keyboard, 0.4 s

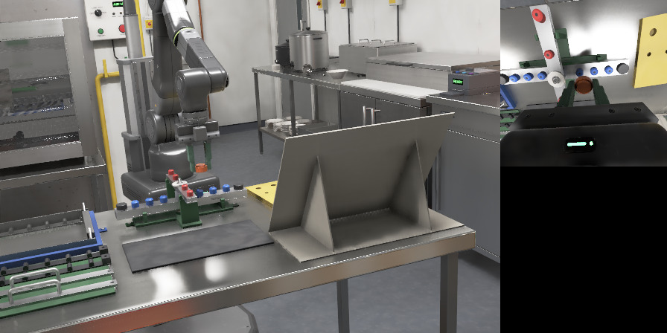R -164 393 1509, 1 100 0, 94 -1 33, 33. Base. Camera 524, -2 26 97, 100 8 0

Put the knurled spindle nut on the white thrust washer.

> a52 r5 s18 x33
